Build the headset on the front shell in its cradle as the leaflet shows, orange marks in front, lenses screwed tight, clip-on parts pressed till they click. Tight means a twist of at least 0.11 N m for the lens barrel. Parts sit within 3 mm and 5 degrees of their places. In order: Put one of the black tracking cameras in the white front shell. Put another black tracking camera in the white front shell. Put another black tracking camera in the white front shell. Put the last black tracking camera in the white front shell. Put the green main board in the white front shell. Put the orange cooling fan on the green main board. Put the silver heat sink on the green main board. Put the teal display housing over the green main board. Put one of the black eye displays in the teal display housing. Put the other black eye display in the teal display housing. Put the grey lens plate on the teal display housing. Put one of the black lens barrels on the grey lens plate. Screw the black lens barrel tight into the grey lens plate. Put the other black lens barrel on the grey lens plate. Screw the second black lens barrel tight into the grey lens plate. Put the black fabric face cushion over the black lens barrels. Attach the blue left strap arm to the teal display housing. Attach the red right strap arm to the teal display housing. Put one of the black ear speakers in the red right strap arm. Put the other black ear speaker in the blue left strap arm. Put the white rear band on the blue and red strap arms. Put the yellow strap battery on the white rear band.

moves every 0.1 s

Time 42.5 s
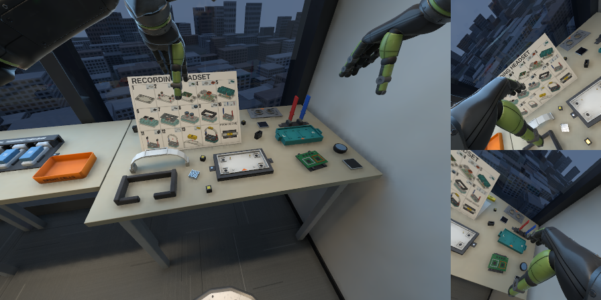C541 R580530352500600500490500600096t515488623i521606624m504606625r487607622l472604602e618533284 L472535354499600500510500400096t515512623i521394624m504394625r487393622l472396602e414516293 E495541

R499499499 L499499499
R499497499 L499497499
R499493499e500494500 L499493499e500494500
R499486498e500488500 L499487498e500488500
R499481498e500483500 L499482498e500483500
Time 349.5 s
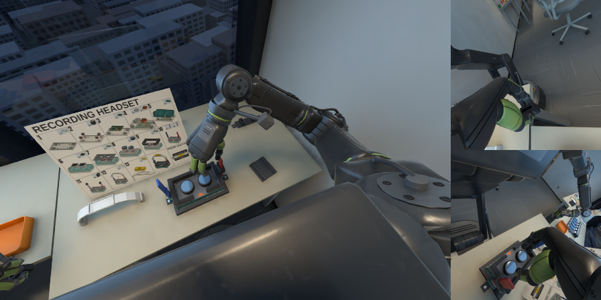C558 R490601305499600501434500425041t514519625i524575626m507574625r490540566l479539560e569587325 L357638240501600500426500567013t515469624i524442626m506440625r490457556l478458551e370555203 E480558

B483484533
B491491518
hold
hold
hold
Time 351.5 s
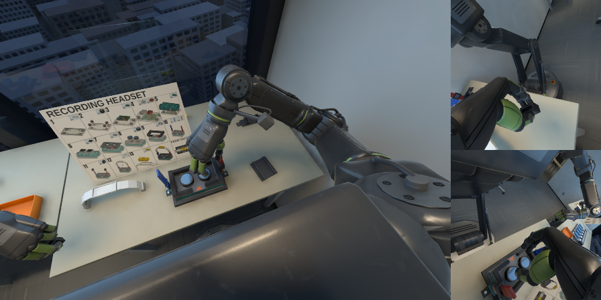C558 R490601305500600501434500425041t514519625i524575626m507574625r490540566l479539560e570587324 L384625257500600500409500541013t515469624i524442626m506440625r490457556l478458551e371553202 E480558

L551474532500483499500
L551475532500483499500
L551475533501483500500
L551474533501483500500
L551474533500484499500e498509529
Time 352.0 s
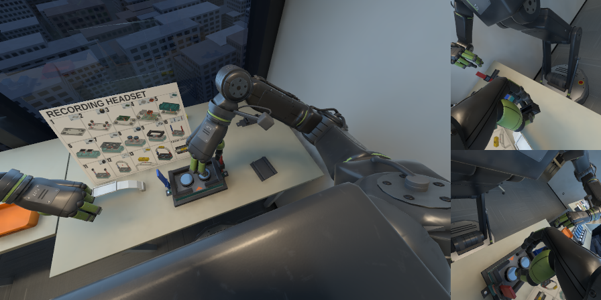C558 R490601305500600501434500425041t514519625i524575626m507574625r490540566l479539560e569587324 L409613273500600500401500513013t515469624i524442626m506440625r490457556l478458551e370557211 E480558

L551475533500484499500
L551475533500483499500
L550475532500483500500
L549476531501484500500
L546480529501485499500e507503544
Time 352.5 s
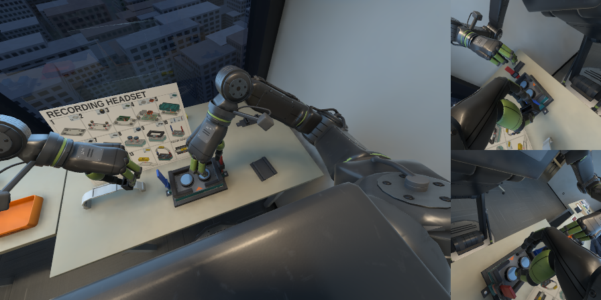C558 R490601305500600501434500425041t514519625i524575626m507574625r490540566l479539560e569587324 L438599293500600500402500480013t515469624i524442626m506440625r490457556l478458551e371563233 E480558

L537488523500488499500
L524500514500492500500
L512507506500496500500
L505505502
L501502500
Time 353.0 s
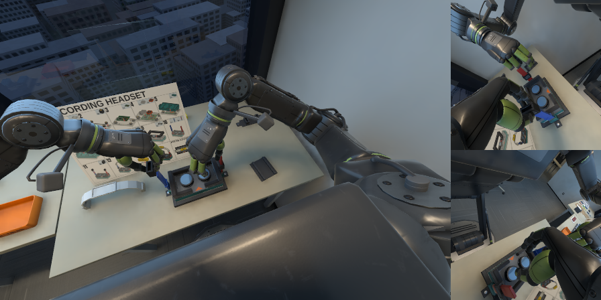C558 R490601305500600501434500425041t514519625i524575626m507574625r490540566l479539560e569587324 L450598301500600499405500468013t515469624i524442626m506440625r490457556l478458551e374564244 E480558

hold
hold
hold
L502503501501495499500t503491498m500504497
L503507502502492498500
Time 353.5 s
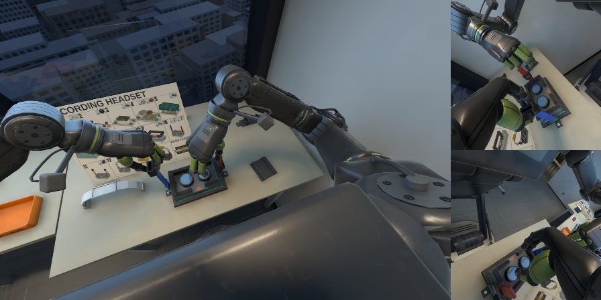C558 R490601305500600501434500425041t514519625i524575626m507574625r490540566l479539560e569587324 L450599301501600500406501465013t515469624i524442626m506440625r490457556l478458551e373565244 E480558

L502509500502494498500
L501509499
L501507499t501491498m500503499
L501505500
L501505500
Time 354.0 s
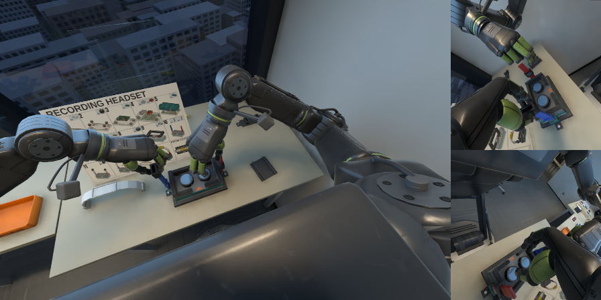C558 R490601305500600501434500425041t514519625i524575626m507574625r490540566l479539560e569587324 L450604302503600502408503460013t516469624i524442626m507441624r490457556l478458551e373567241 E480558

L501504499
L501502499
hold
hold
hold
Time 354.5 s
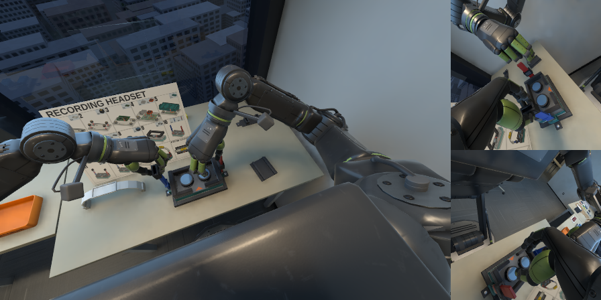C558 R490601305500600501434500425041t514519625i524575626m507574625r490540566l479539560e569587324 L450605302503600502408503460013t516469624i524442626m507441624r490457556l478458551e373567241 E480558

L501506499
L501514499
L500523500
L500528499
L501528499t500490497m499503499
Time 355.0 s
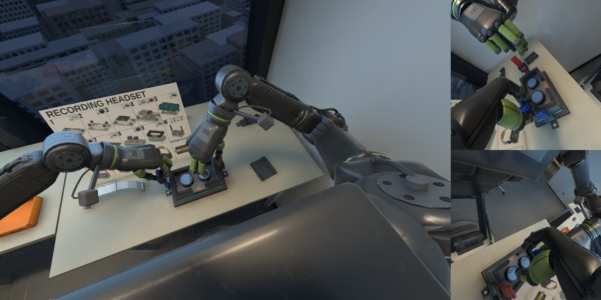C558 R490601305500600501434500425041t514519625i524575626m507574625r490540566l479539560e569587324 L450616301503600502408503460013t516469624i524442626m507440624r490457556l478458551e374571240 E480558

L501524499
L501517499
L501510500
L501507500
L500505499
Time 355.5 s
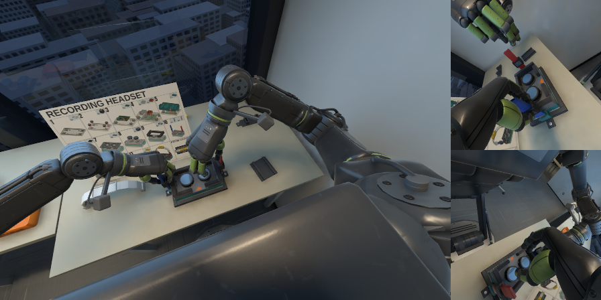C558 R490601305500600501434500425041t514519625i524575626m507574625r490540566l479539560e569587324 L450624302503600502408504460013t515469624i524442626m506440625r490457556l478458551e375575239 E480558

hold
L501502499
hold
hold
R506499509 L501500499
R512499520 L501498499t501493499i499504499m500502500
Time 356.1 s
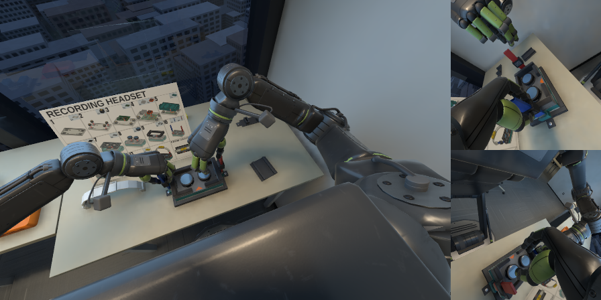C558 R492601308500600501434500425041t514519625i524575626m507575625r490540566l479539560e570587324 L451624302503600502408504460013t515469624i524442626m506440625r490457556l478458551e375575239 E480558

R519499532 Lt500498500i500501500m500501500
R523499539 L501498499t500501500i500499500m500499500
R523499539 Lt500503500i500497500m500497500
R521500534 L501497499t500505499i500495499m500495499
R516499526 L501486499499500502500t500507500i500490500m500493500r500502504l500502504
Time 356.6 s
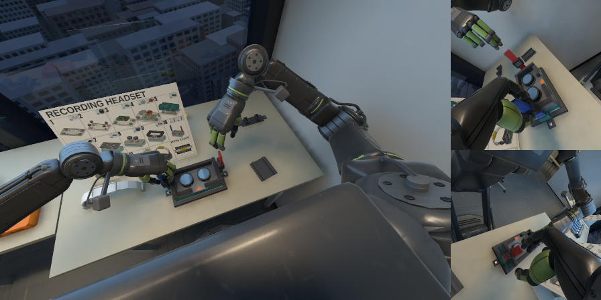C558 R501601325499600500434500425041t514519625i524575626m507575625r490540566l479539560e579583323 L451623301503600502408503460019t515472624i524439626m506437625r490457556l478458551e375575239 E480558

R511499518 L500473500499499504500t500504500i500492500l500501503
R506499509 L499457501500491503500t500501501r500502507l501502506e495480507
R502499503 L496446502500482501500t500503500i500495499m500494500r500500504l501500503e493475502
L487445508500476500500t500508500i500491500m500490500r500500504l500500503e493474499
L477452515500473499500t500508500l500500502
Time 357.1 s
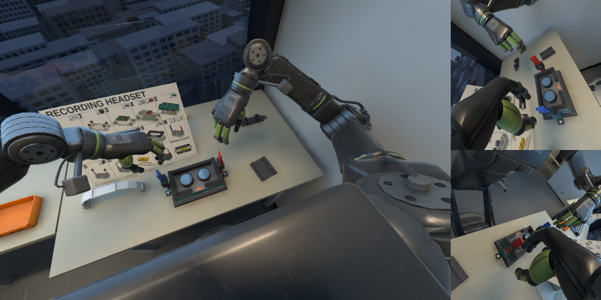C558 R504601331499600500434500425041t514519625i524575626m507575625r490540566l479539560e580582323 L446598305499600501423500436041t515481624i524425625m506425625r490459563l478460557e372564241 E480558

L465468523500471499500i500495500m500495500r500500502
L456484528500471499500r500500502l501500501
L450500523500471500500l501500501
L448512513500471500500r500501501
L450523497500471500500
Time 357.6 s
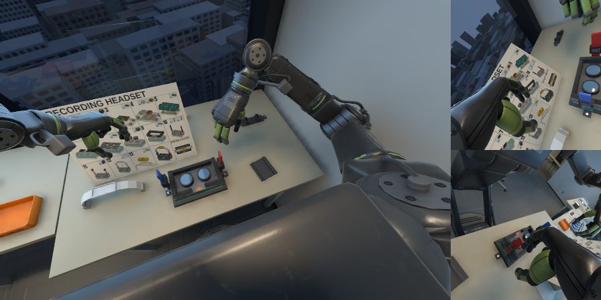C558 R504601331499600500434500425041t514519625i524575626m507575625r490540566l479539560e580582323 L421596315500600501469500405048t515485625i524422625m506422625r490460566l479461559e370560232 E480558

L455529483501472500500
L461533473501472500500
L465534468500472500500
L470533469500474501500
L476530474500477501500
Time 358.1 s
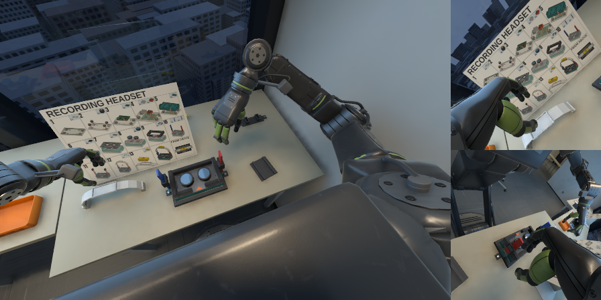C558 R504600331499600501434500425041t514519625i524575626m507575625r490540566l479539560e580582324 L401614301499600501520501402048t515485625i524422625m506422625r490460566l479461559e369557211 E480558

L484525483500484500500
L492519491500491500500
L497511496500496500500
L499504498500498500500
hold
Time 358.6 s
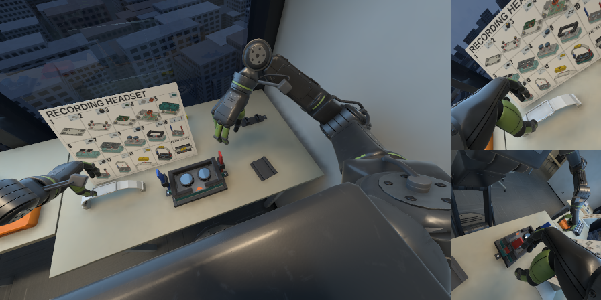C558 R504601331500600500434500425041t514519625i524575626m507575625r490540566l479539560e580582323 L397621297500600501533501405048t515485625i524422625m506422625r490460566l479461559e370557207 E480558

hold
hold
L501506499
L502514499499500501500
L502522499
L501525499499500500500
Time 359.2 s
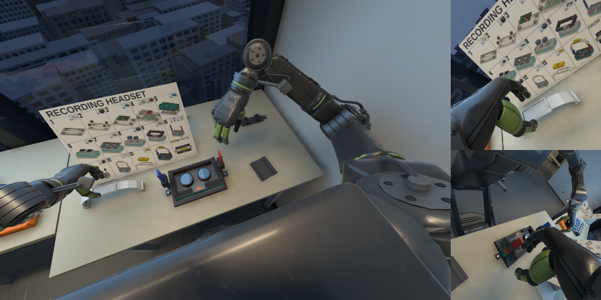C558 R504601331500600501434500425041t514519625i524575626m507575625r490540566l479539560e580582324 L397627297499600500533501405048t515485625i524422625m506422625r490460566l479461559e370560208 E480558

L501519499
L501510499t500495500i500505500m500505500
L501503499
L501501499t500495500i500505500m500505500
Lt500495500i500505500m500505500
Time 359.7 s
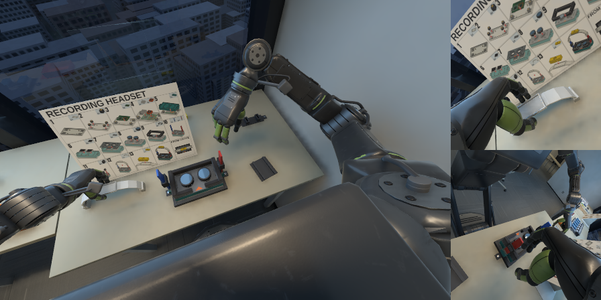C558 R504601331500600501434500425041t514519625i524575626m507575625r490540566l479539560e580582324 L397633297499600500533500405038t515480625i524427625m506427625r490460566l479461559e370562209 E480558

Lt500495500i500505500m500505500
Lt500495500i500505500m500505500
Lt500497499i500501499m500501499
Lt501492498i499502499m500502499r500500498l500500499
Lt501487497i499504499m500504498r500500497l500500497
Li499505499l501500497
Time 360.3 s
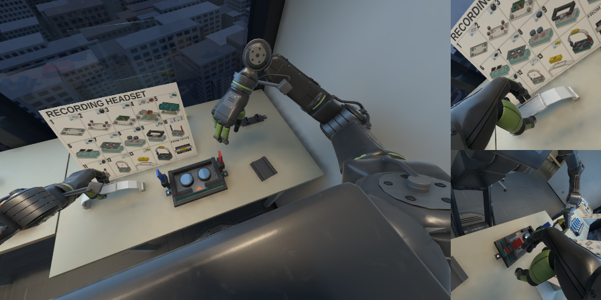C558 R504601331500600501434500425041t514519625i524575626m507575625r490540566l479539560e580582324 L397633297499600500533500405033t515478624i524429625m506429625r490460565l478460558e370562209 E480558

Li499506499m500506498r500500497
L501497500r500500497l501499498
L504487502l500500498
L509475506i500506499r500500497l500500498
L518464513l500500498e498499516
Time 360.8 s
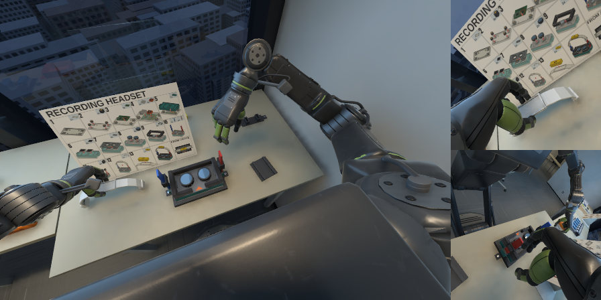C558 R504601331500600501434500425041t514519625i524575626m507575625r490540566l479539560e580582324 L399628298499600500533500405032t515477624i523430625m506430625r490460560l479460554e370561210 E480558

L526457520r500499497l500499498e498503529
L531454523
L532455524
L532455525r500499499l500499499
L532455524
